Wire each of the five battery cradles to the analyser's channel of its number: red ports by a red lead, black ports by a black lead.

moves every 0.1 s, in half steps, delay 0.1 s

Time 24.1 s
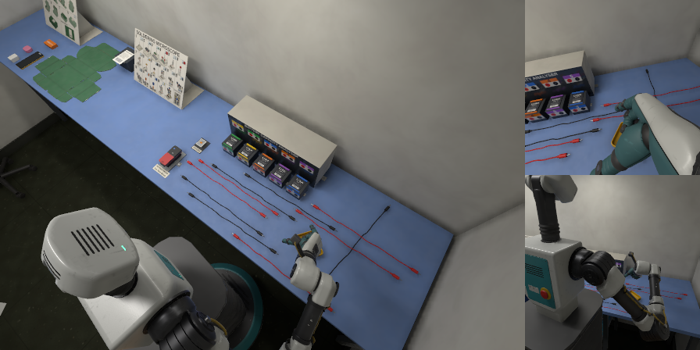C561 R527748326461575553586510550072t515488623i516605624m506544574r490540566l479539559e503742218

R512506490482484477500
R512504492483488479500
R509504493487490481500
R507500495489492484500
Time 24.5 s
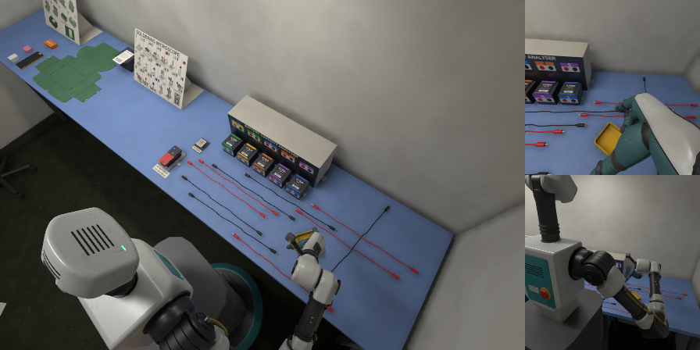C561 R531750323470588538581502558072t515488623i516605624m506544574r490540566l479539559e504742221

R505500495490492488500
R505498497493494493500
R502500498497496495500
R500498500
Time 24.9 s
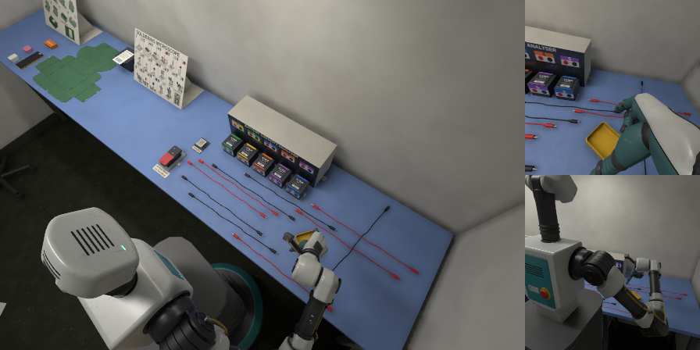C561 R532751322474591532579500562072t515488623i516605624m506544574r490540566l479539559e505742222

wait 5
R496496501
R495494503
hold
hold
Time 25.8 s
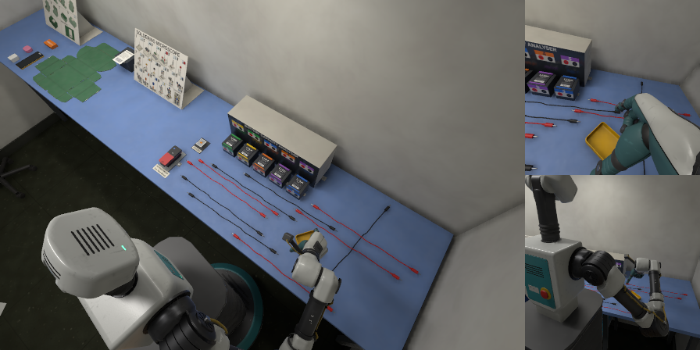C561 R532751322475591532578500562072t515488623i516605624m506544574r490540566l479539559e505742222

hold
R505502495508512514500t500506502i500494502
R510508488520524528500t500512501i500489501
R515512484528534537500i500488501
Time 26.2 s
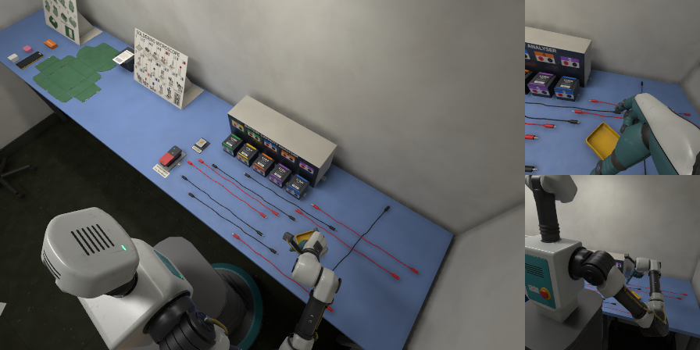C561 R533751321471588537582503558067t515490624i516602625m506544574r490540566l479539559e505740218

R517510487529536542500t500511499i500489496
R516510489531538546500t500509495i500488489
R516512493528538550500t500511489i500487483
R513514494528538550500t501512484i501489486
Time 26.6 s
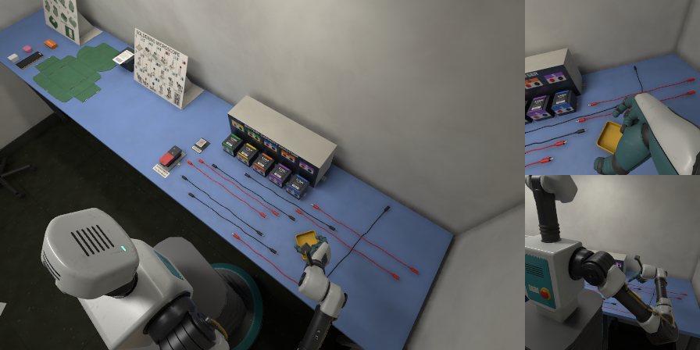C561 R536753319460567562591520537043t515506622i516584618m506544574r490540566l479539559e504735208

R513514494526538549500t501510487i501490493
R512516492526536551500t501512492i501490498
R511514494526536551500t501510497i501490500
R509514493526536551500t501511499i501495500
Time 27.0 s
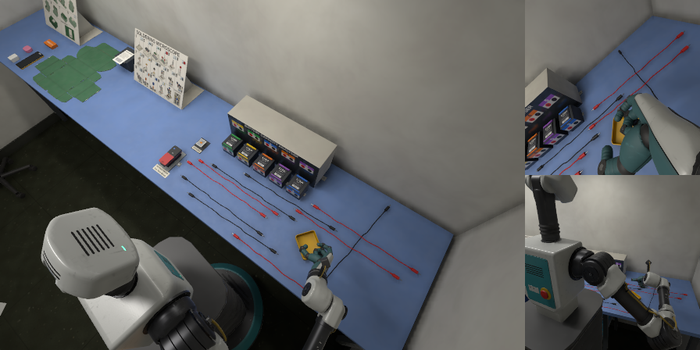C561 R539755318460538583586547520022t517520607i517570608m506544574r490540566l479539559e500735203

R509514495526534551500t500504499i500498499
R507514495525534553500t500508496i502489494m500500498r500501498l500501498
R507512497527534553500t500499500i500498500m501500500r500501500l500501500
R507510497528534552500t500500501m500500501l500500501
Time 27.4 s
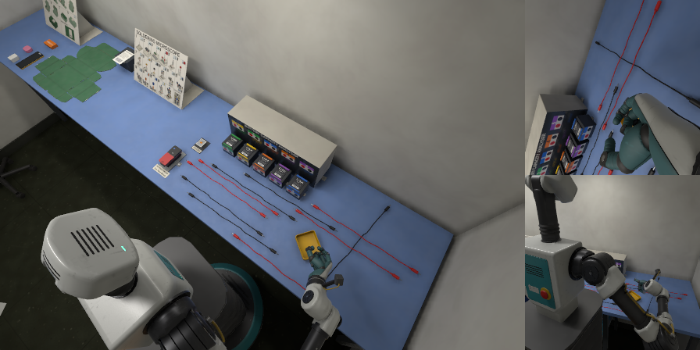C561 R541757318471513595570571512011t517528606i518565606m506543574r490540566l479539559e496738202

R507512497528532552500t501505499i501496500m500501500r500500499l500499500
R505510497528532552500t500500501i499502501m500500501r500499500l500499501
R505510497530532552500i499502501
R503508496529530554500t500497501r500500501
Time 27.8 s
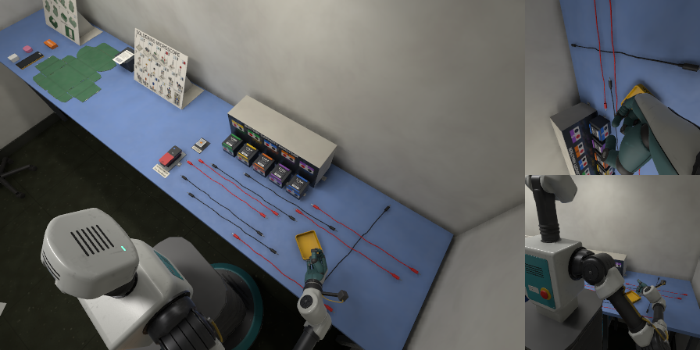C561 R544759317494487599543589514005t518532605i519561606m506544573r490540565l478539559e489742202

R503508496531530554500
R504506499532530552500
R504508499532528550500
R504506499532528552500
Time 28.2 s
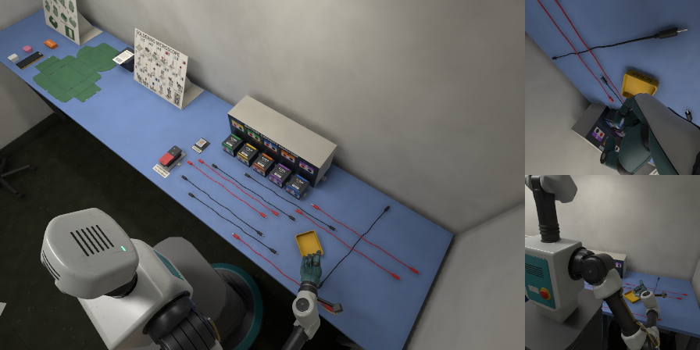C561 R546760315524469592511595529010t518529606i517565608m507543575r490540566l478539560e481747204

R504504499533528553500
R504502499536528551500
R504504499536526549500
R504502499536526549500
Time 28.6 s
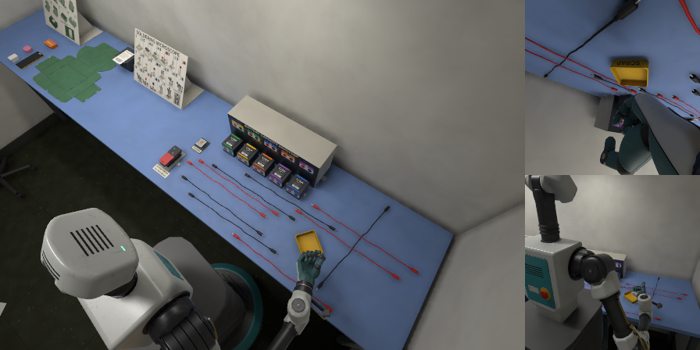C561 R549762314557464574483582554010t518529606i517565608m507543575r490540566l478539560e471753209

R504502499536526551500
R506500499538524549500
R509500497538524549500
R511498498538524547500
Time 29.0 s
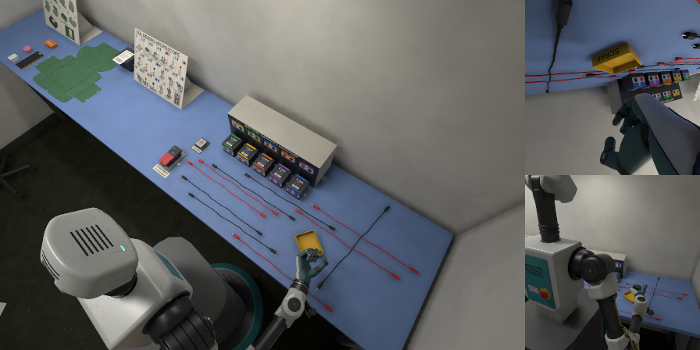C561 R551763312578470555470559575010t518529606i517565608m507543575r490540566l478539560e465756213

R511498498540524548500
R511498498540524548500
R511498498540524548500
R513498498540524548500
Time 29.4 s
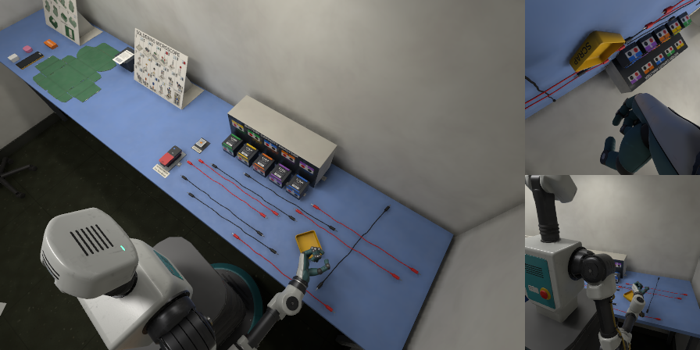C561 R554764310593488534469525592010t518529606i517565608m507543575r490540566l478539560e460759219

R515498496540524548500
R517498497540524548500
R514498498539522545500
R510498500530518536500
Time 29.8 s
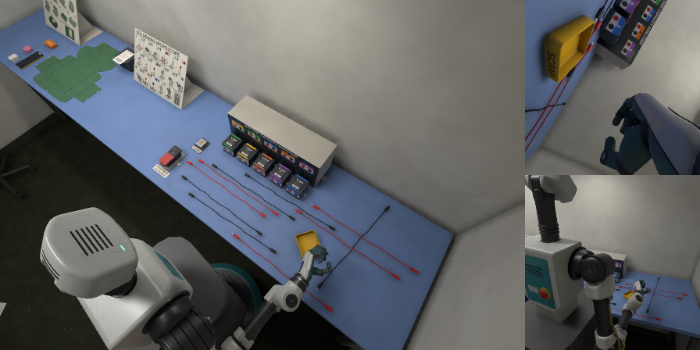C561 R558765308597517517486484598010t518529606i517565608m507543575r490540566l478539560e457761225

R506498499520512524500e510500500
R504496501515508517500e523496486
R504498501512506512500
R504498503509504508500e501502506
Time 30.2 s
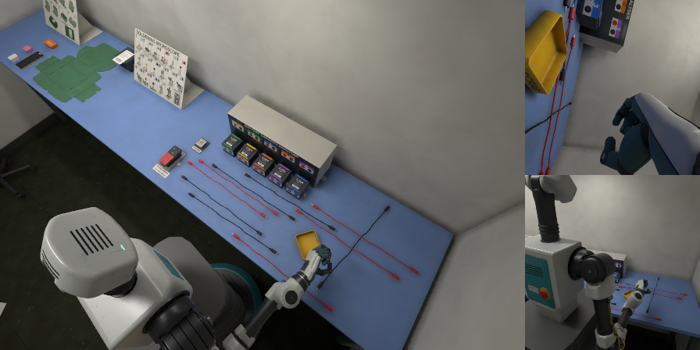C561 R559766308594531513497469595010t518529606i517565608m507543575r490540566l478539560e458761224

hold
hold
hold
hold
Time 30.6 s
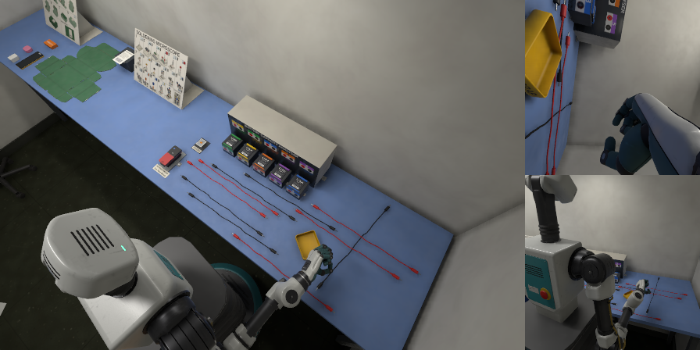C561 R559767308593533512500465594010t518529606i517565608m507543575r490540566l478539560e458762225

R509498481499514504500
R521498463498528510500
R524498453500536514500
R520500455503536517500
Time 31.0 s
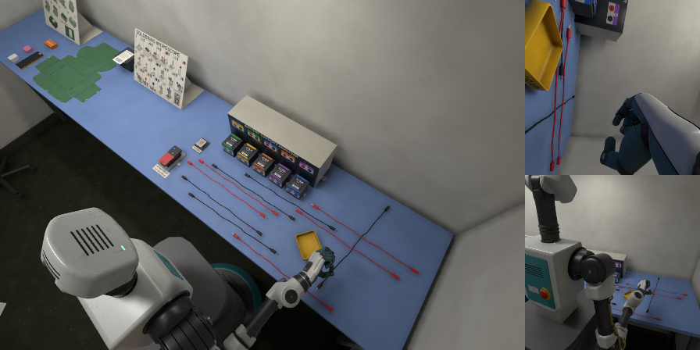C561 R562767302593538501513466593010t518529606i517565608m507543575r490540566l478539560e458762226

R513506458508534522500
R509510463514530525500
R502514474518526525500
R497516481521522528500
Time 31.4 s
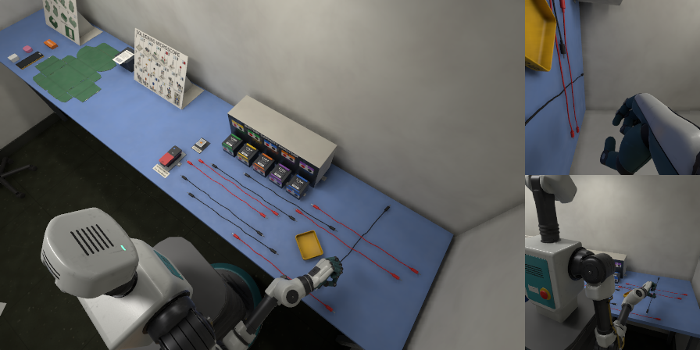C561 R565769293584552485538464585010t518529606i517565608m507543575r490540566l478539560e458762227

R493518491525518529500
R490518498525514529500
R487520506527512529500
R486520512527510529500
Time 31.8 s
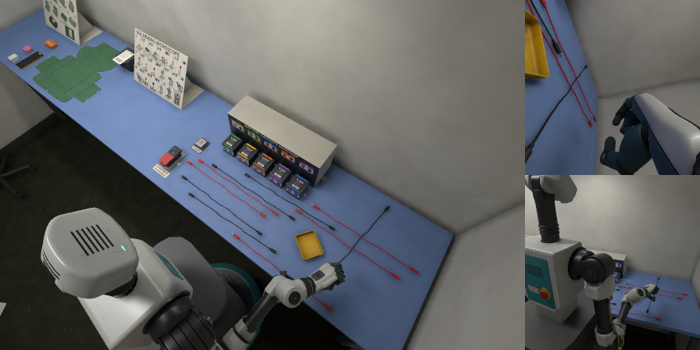C561 R563774291569571486556460573010t518529606i517565608m507543575r490540566l478539560e458762229

R485518518528508527500
R482516521530506528500
R480516523532504528500
R479514527532502528500
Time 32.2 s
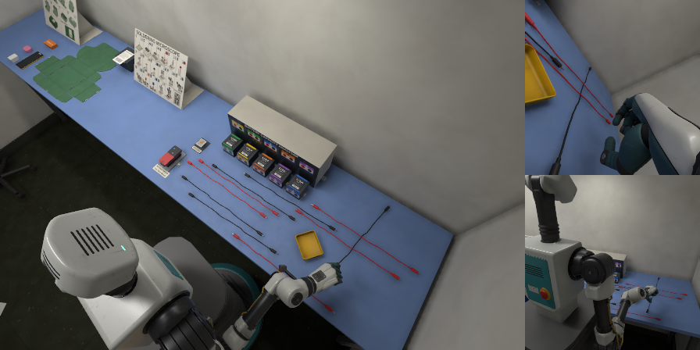C561 R559779295553585499568458561010t518529606i517565608m507543575r490540566l478539560e458763230

R478512531530502526500
R478508533530502526500
R476506534532502526500
R476502532530500526500
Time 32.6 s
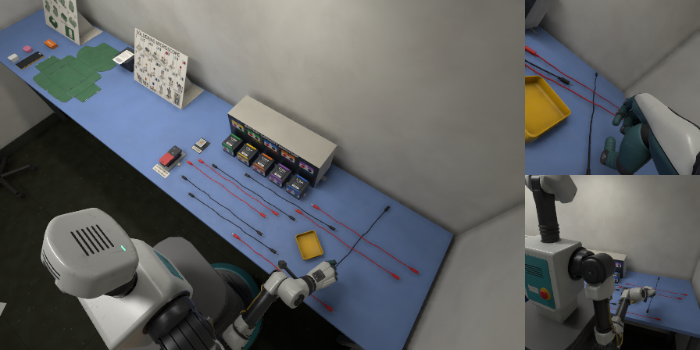C561 R555782301538591516575459552010t518529606i517565608m507543575r490540566l478539560e458763231

R484500522520500516500
hold
R497498504
hold
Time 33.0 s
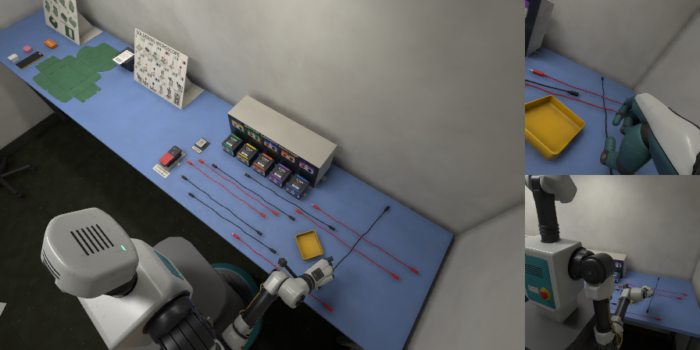C561 R551783305527592529580462546010t518529606i517565608m507543575r490540566l478539560e458763231

hold
R499500506505504515500
R499502508513510529500
R500502510514514535500
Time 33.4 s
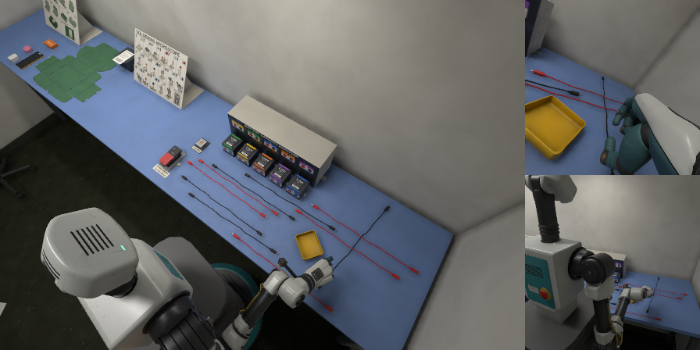C561 R551783306522593531583466543010t518529606i517565608m507543575r490540566l478539560e460763231

R498502510512512535500
R499500508508508524500
hold
R498498502
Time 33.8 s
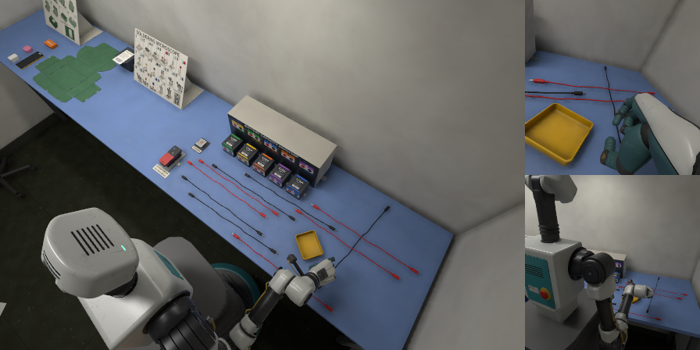C561 R550784308506593537592480535010t518529606i517565608m507543575r490540566l478539560e464762231

hold
hold
B500503503
B501510512
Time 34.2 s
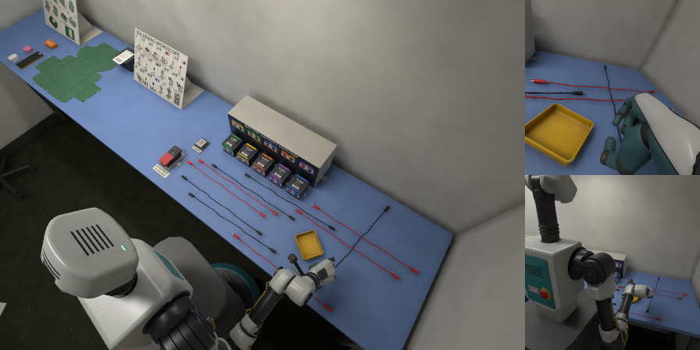C561 R550784308506593537592480535010t518529606i517565608m507543575r490540566l478539560e464762232

B503521524
B504533537
B504544549
B504552559
